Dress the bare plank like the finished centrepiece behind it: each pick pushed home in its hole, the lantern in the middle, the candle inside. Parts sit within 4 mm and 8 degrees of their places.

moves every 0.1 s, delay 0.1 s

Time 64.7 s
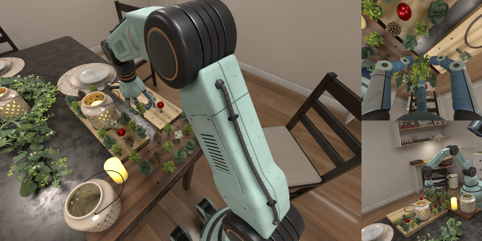C550 R456623377507600500549497587040t500473646i523514646m475515646e503532314 E458550

R490512553501512500500
R490519550501511500500
R492524538501511500500
R495526526501511500500
R497523514501511500500
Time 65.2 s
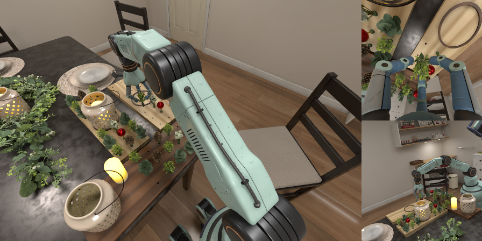C550 R451633400507600498567497575040t500473646i523514646m475515646e495555331 E458550

R499519507501510501500
R499512502501506501500
R500506501
R500503500
hold
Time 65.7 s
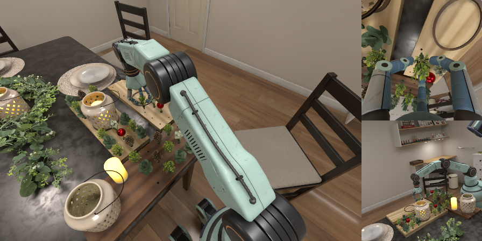C550 R450639402506600498574497568040t500473646i523514646m475515646e495559333 E458550

hold
hold
R499507500
R499513500
R499512500
R499508500
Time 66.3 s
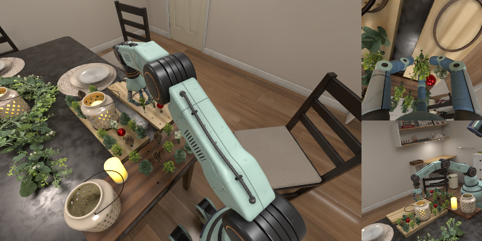C550 R450643402507600498573496568040t500473646i523514646m475515646e494560334 E458550

R500505500
R500505500
R500505500
R500505500
R500506500
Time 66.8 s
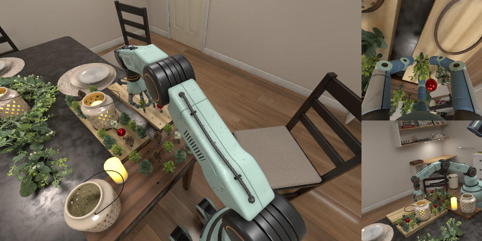C550 R450646402506600498573496568040t500473646i523514646m475515646e494561334 E458550

R500508500
R500510500
R500511500
R500510500
R500508500
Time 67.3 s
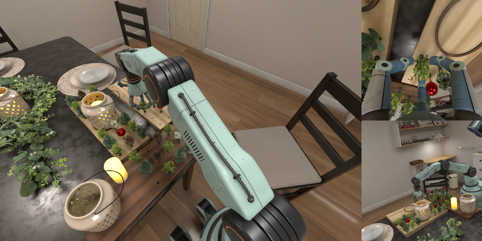C550 R450650402507600498573496568040t500473646i523514646m475515646e493563335 E458550

hold
hold
R500502500t500506498i492495497m508495497
R500500500t500500501i499500500m501500500
R500498500t500498500i502501500m498501500
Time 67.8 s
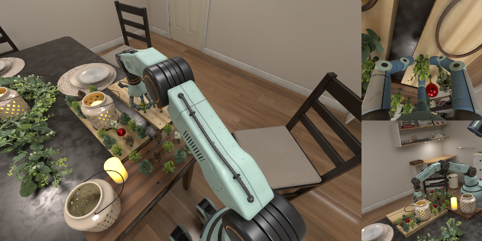C550 R450650402506600498573496568041t500472646i524514646m474515646e494563335 E458550

R500494500t500496500i503502500m497502500
R500486500
R500477499i504502500m499501500
R503468493500496500500t500498500
R505462485500492500500t500499500i500499500m499500500
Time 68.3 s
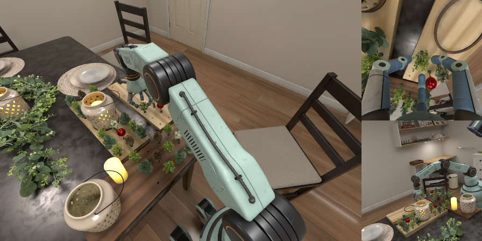C550 R451640401506600499572496569049t500468646i528516646m472517646e495557332 E458550

R509468472500490500500t500504500i495497499m504497500
R512478462500489499500t500501500i499500500m501499500
R515486456500489499500t500504499i495497499m505497499
R515491456499490500500t500498501i502501501m499501501
R516495455499490500500
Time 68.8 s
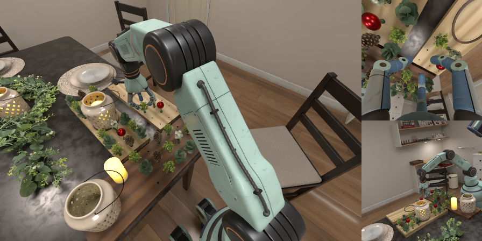C550 R458629381507600501557496582042t500470646i524514646m475515646e502534317 E458550

R516498454499490499500t500498501
R515499455499490499500i502501500
R515499455499490500500
R515500455499490500500
R515501455499490500500
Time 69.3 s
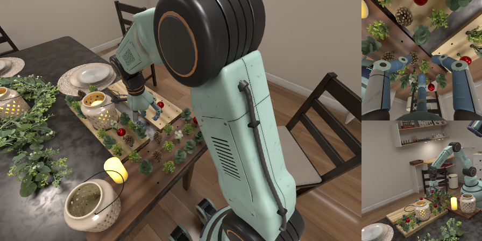C550 R466628356507600502540496592048t500468647i528516647m473516647e511520300 E458550

R515503455499490500500
R515505456499490499500
R514508461499490499500
R512511467499490500500
R508513478499490500500
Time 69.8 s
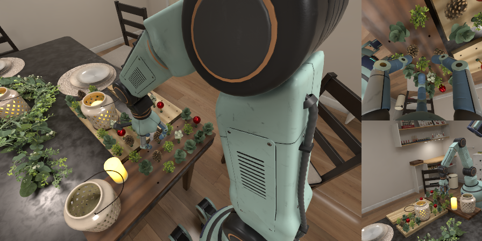C550 R475632334507600503522496598048t500468647i528516647m473516647e519513289 E458550

R504513488499491500500
R501510494500494500500
R500506498500498500500
hold
hold
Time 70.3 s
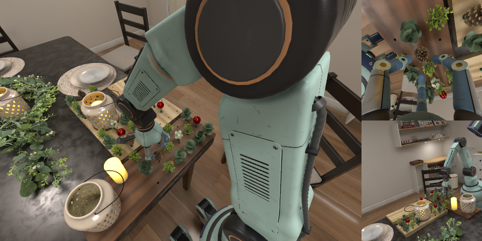C550 R476636331506600503513496599048t500468647i528516647m473516647e519513289 E458550

R500500500
hold
R500502500
R501510500
R501520500
R500525500
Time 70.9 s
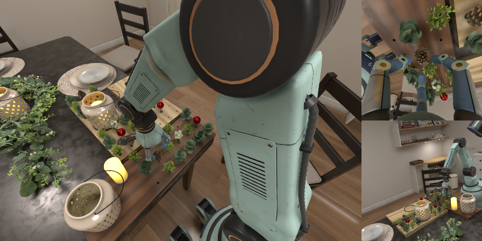C550 R476641331506600503513496599048t500468647i528516647m473516647e516514291 E458550

R500524500
R500519500
R500513500
R500507500
hold
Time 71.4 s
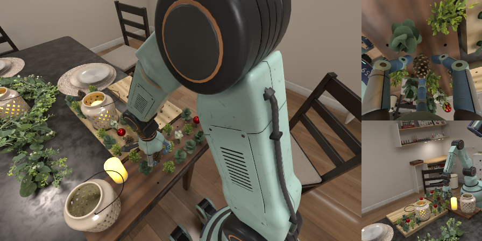C550 R476650331506600503513496599048t500468647i528516647m473516647e511518296 E458550

hold
Rt500506500i496498500m505497500
hold
Rt500506500i496498500
Rt500506500i496497500m505497500
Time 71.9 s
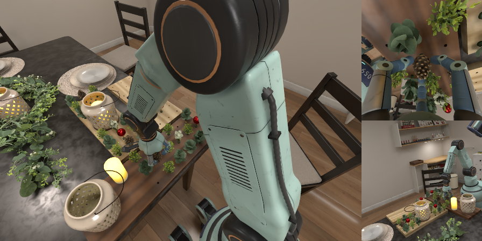C550 R476650331506600503513496599039t500474647i524514647m476514647e511518296 E458550

Rt500501500i496497500m501499500
Rt500503499i497498499m503498499
Rt500508496i491495496m510494495
Rt500513494i486492493m516491492
Rt500510496i489494495m512492494
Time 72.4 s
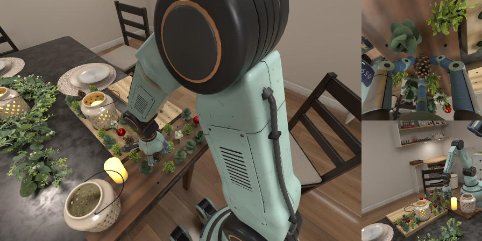C550 R476650331506600503513496599035t500476646i523513646m478513646e511518296 E458550

R500498500
R500496500
R500493500
R500491500
R500488500
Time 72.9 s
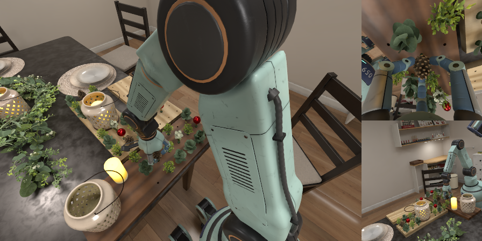C550 R476647331506600503513496599034t500476646i523513646m478513646e513517294 E458550

R500484500500499500500
R500477502500497500500
R501470505500494500500
R502466514500493499500
R503465524500492499500t500510496i488493495
